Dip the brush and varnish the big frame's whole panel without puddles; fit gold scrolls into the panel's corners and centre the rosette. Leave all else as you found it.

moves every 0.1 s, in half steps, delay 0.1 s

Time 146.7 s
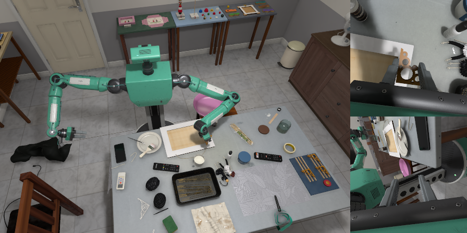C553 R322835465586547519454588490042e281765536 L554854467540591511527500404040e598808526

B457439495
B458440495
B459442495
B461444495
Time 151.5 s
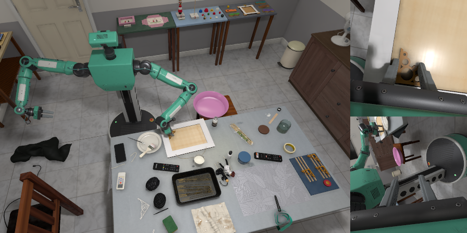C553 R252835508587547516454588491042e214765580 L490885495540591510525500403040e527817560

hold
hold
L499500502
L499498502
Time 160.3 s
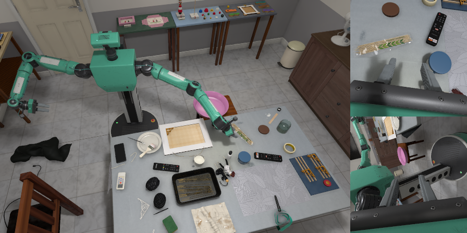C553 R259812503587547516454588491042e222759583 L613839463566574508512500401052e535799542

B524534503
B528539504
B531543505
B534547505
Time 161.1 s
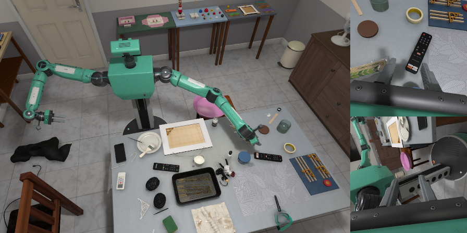C553 R301812476586547518454588490042e262759554 L656839446566575510515500401052e576799523

B544560506
B544561507
B544562507
B544561506
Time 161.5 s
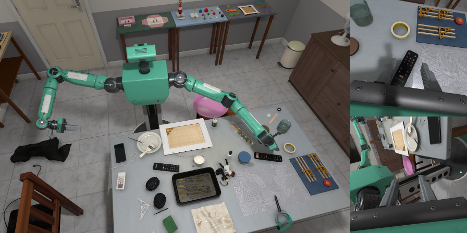C553 R331812458586547520454588489042e290759536 L686839435566575511517500401052e604799510

B543561506
B542559507
B541557507
B539555506
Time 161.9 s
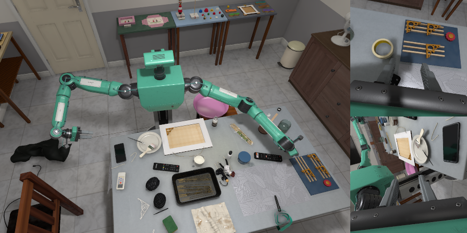C553 R359811441585547522454588488042e317758518 L715840425565575512519500402052e632799499

B537552505
B535548505
B532544505
B528540504
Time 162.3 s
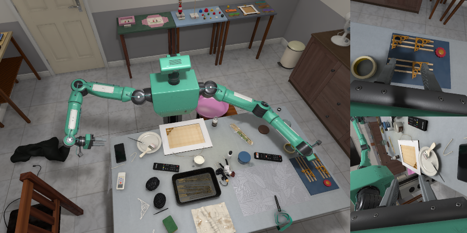C553 R383811428585547523455588487042e340758504 L739840417565575513520500402052e655799489

R497500503 B525535504
B522530503
B518525503
B513519502
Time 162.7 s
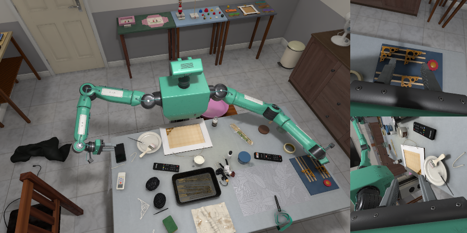C553 R399811419585547524455588487042e354758496 L754840412565575514521500402052e669799483

B509513502
B505506501
hold
hold
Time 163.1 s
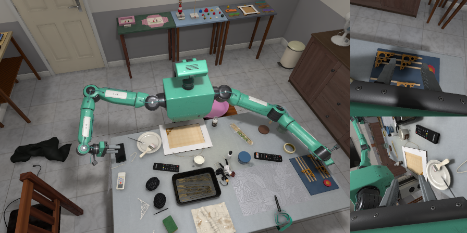C553 R403811417585547524455588487042e358758493 L759840411565575514522500402052e673799482

hold
hold
hold
hold
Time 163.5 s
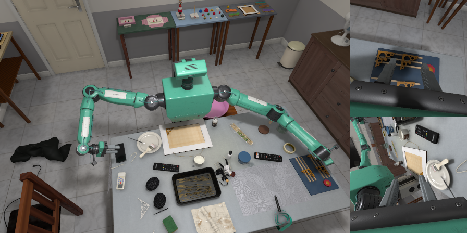C553 R402811417585547524455588487042e358758493 L758839411565575514522500402052e673799482

hold
hold
R499502502 L499502502
R499512502e499516497 L499512502e499514496
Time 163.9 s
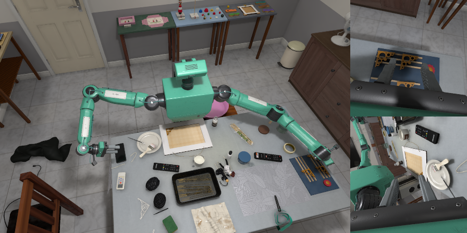C553 R402812417585547524455588487042e358758493 L758839411565575514522500402052e673799482

R499528502e499532497 L499526502e499530497
R499542502e499542497 L499540502e499542497
R499550502e499544496 L499550502e498546495
R499548502e499544496 L499548502e498544495
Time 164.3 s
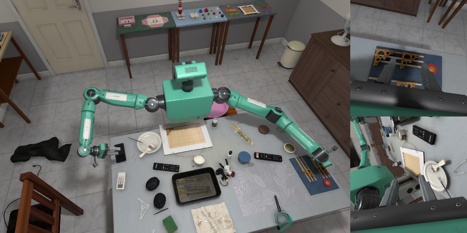C553 R402820417585547524455588487042e358766492 L758848411565575514522500402052e673807482

R499542502e499542496 L499542502e499542496
R499538502e501542498 L499538502e499542497
R499538502e501544498 L499538502e499544497
R501542503e501546498 L499540502e499544497
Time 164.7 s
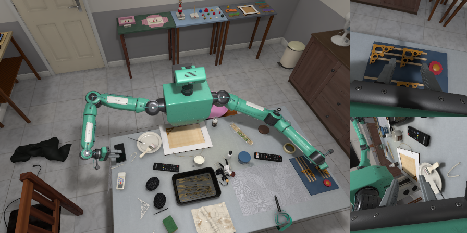C553 R402829417585547524455588487042e358774492 L758857411565575514522500402052e673816482

R501544503e499548497 L499542502e499544497
R499542502e499546497 L499540502e499544496
R499540502e499544497 L499540502e499544496
R499540502e501544498 L499538502e499542497
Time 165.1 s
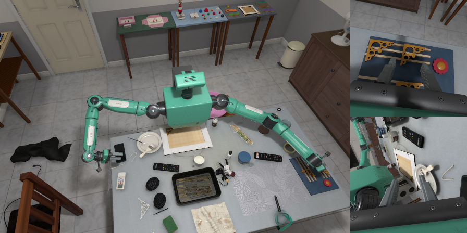C553 R402838417585547524455588487042e358784492 L758866411565575514522500402052e673825482

R499530502e499544502 L499530502e501540498
R499516502e499530502 L499514502e501526498
hold
L499498502
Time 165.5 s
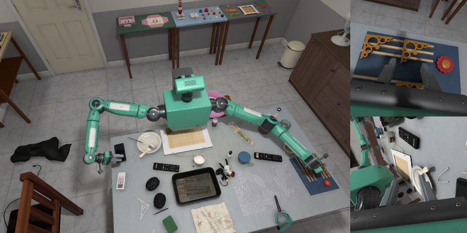C553 R402842417585547524455588487042e358790493 L758870411565575514522500402052e673830482

hold
hold
L501500503
L509504503
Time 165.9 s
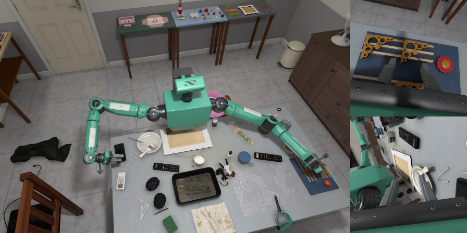C553 R402842417585547524455588487042e358790493 L758870411565575514522500402052e673830482

L520512505501500498500
L535522508501502496500
L548532508501502496500
L552534509499502496500e485498457
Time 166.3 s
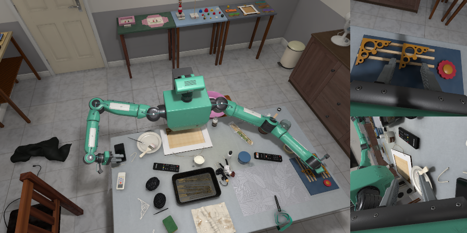C553 R402842417585547524455588487042e358790493 L765875412566573515521500402052e671831477

L542532506499502496500e485492457
L525524507e489494469
L507518504e493500483
hold
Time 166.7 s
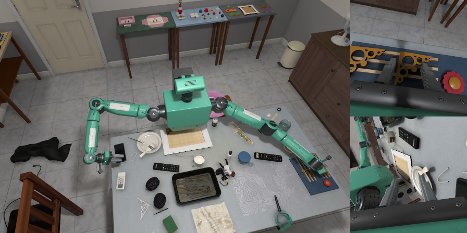C553 R402842417585547524455588487042e358789493 L771881413568572514520500402052e669830471

L499502502
hold
L499498502500500500485
hold
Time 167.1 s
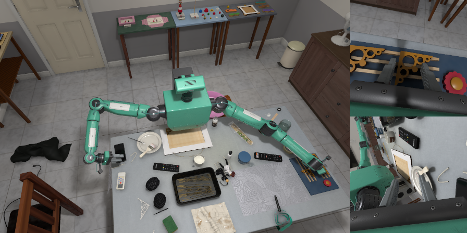C553 R402843417585547524455588487042e358789493 L771881413568572514520500402043e669830471

hold
L497498501
hold
hold
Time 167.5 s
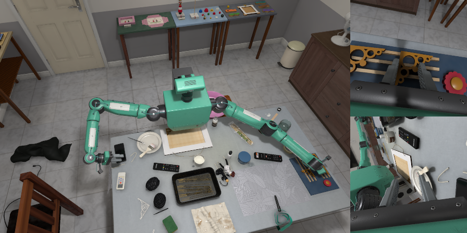C553 R402842417585547524455588487042e358789493 L771881413568572514520500402040e669830471

hold
hold
hold
L499498504
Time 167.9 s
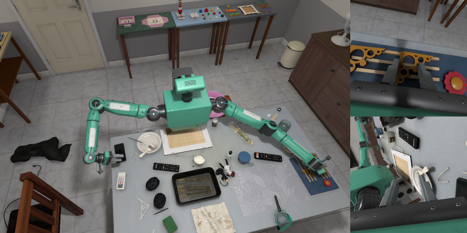C553 R402842417585547524455588487042e358789493 L771881413568572514520500402040e669830471

hold
hold
hold
L499484502
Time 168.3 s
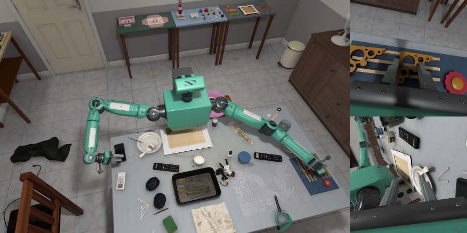C553 R402842417585547524455588487042e358789493 L771881413568572514520500402040e669830472

L497470501500502500500
L487448508500512500500
L471434517500522500500
L455432527498530499500
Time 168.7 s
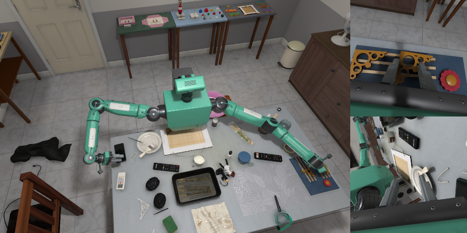C553 R402843417585547524455588487042e358789493 L768872414569572509513500401040e674827484

L439440530500536500500
L424458535499538502500
L412478542499538502500
L404492545499538502500
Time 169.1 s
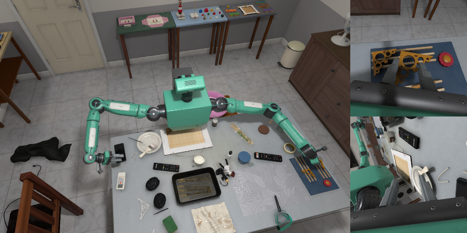C553 R402842417585547524455588487042e358789493 L754863421570571490487500401040e679816511

L402498547501540503500
L402500547501540503500
L400500546499540502500e479428592
L400500546499538502500e473432584
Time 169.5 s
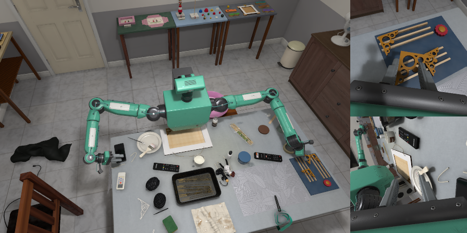C553 R402842417585547524455588487042e358789493 L733863430564571472460500409040e677800532

L402500547499538502500
L402502547501540503500
L402500547499540502500
L402500547499540502500
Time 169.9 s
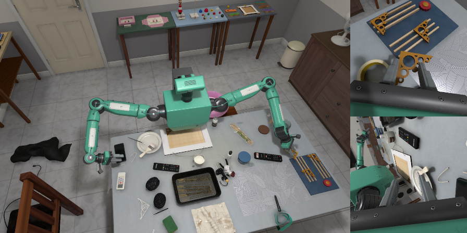C553 R402842417585547524455588487042e358790493 L713863439554572456436500423040e670786547

L402498547499540502500
L402498547499538502500
L404500547499538502500
L419500538500532500500
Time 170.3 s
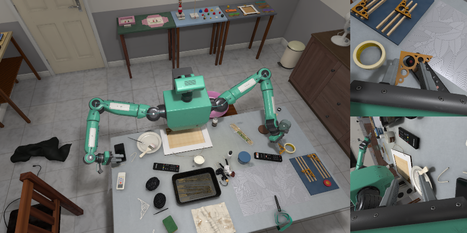C553 R402843417585547524455588487042e358790492 L693863449540572443418500443040e660776559

L442500529502524501500
L467500516501514503500
hold
hold
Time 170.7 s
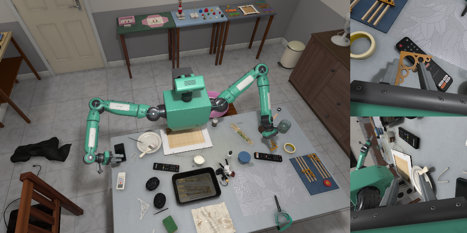C553 R402843417585547524455588487042e358790493 L684863452532572439412500453040e656772562

hold
hold
hold
hold
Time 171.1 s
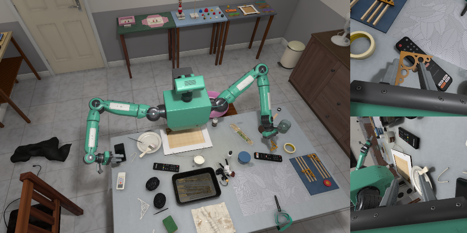C553 R402843417585547524455588487042e358790492 L685863452532572439412500453040e657772562

L502500501
hold
L501500503
hold
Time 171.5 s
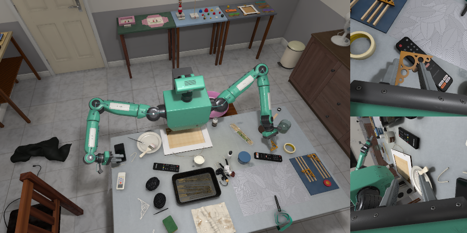C553 R402843417585547524455588487042e358790492 L685864452532572439412500453040e657772562

hold
hold
B497496498
B492489496
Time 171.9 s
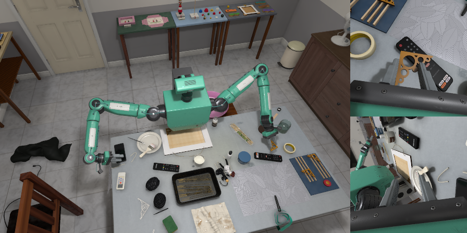C553 R402842417585547524455588487042e357790493 L685864452532572439412499453040e656772562

B487482493
B482476490
B477470487
B473464485
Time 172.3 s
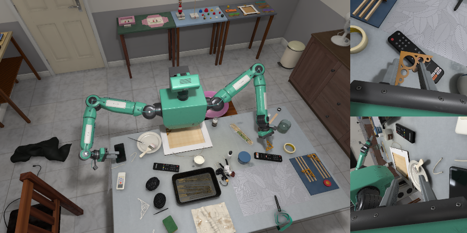C553 R389842426585547522454588488042e346790503 L672864453530572438411499455040e647772564

B469459483
B465455481
B462451479
B459447478
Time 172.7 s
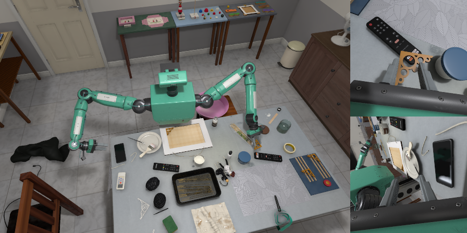C553 R364842444587547517454588491042e325790523 L648864456527572437408500460040e629772568

B457444477
B456443476
B455442475
B455442475
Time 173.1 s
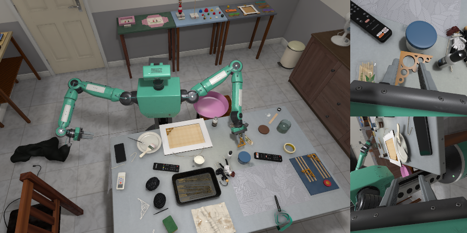C553 R333843469588547511453588494042e300790551 L617863461523572435406500467040e606772574

B455442476
B456443476
B457444477
B460447478
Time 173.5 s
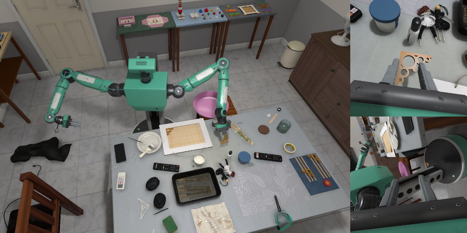C553 R303843497588547505453588497042e277790580 L587863469518572433404500473040e583772582

L502500501 B462451479
B465455481
B469460483
B474465485
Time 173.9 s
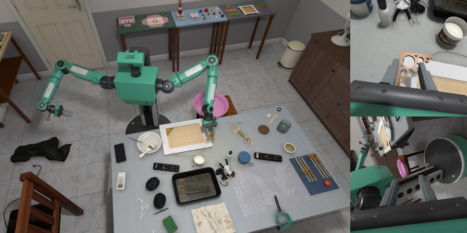C553 R281843521588547500453588500042e259790605 L563863477515572432402500479040e566772590

B478471487
B483477490
B487483493
B492490496
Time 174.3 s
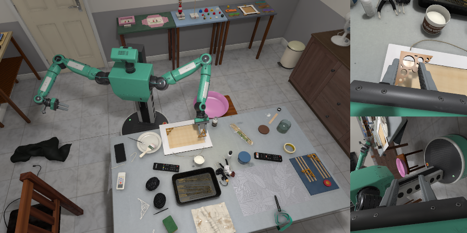C553 R270843534588547497453588501042e251790619 L550863481512572432402500482040e557772594

hold
hold
hold
hold
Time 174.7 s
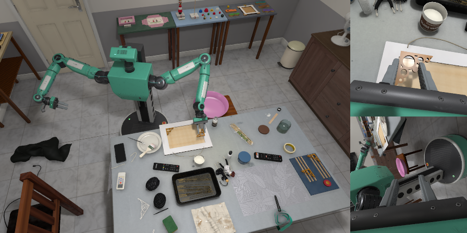C553 R270842535588547497453588501042e250790620 L549864482512572432402500482040e556772595

hold
hold
hold
L500510500
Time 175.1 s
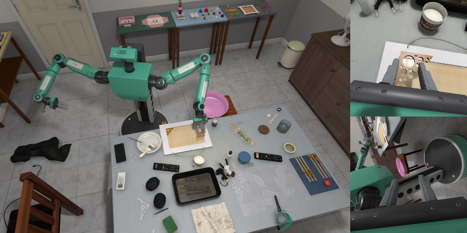C553 R269843535588547497453588501042e250790620 L549864482512572432402500482040e556772595

L497524497
L494544492500498500500
L493560489
L491568489500498500500
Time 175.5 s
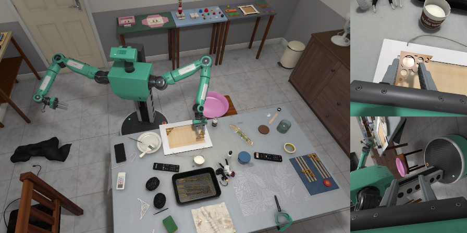C553 R269843535588547497453588501042e250790620 L548872480513572432402500481040e560781592

L491564490
L496550494
L501534498
L502520501
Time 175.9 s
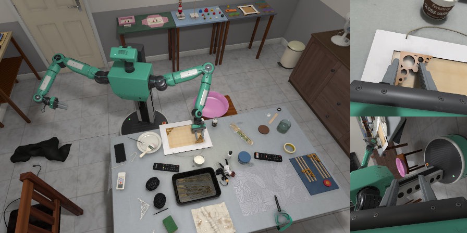C553 R269843535588547497453588501042e250790620 L547883478513572432402500481040e563791588

L499512502
L501506503
hold
hold
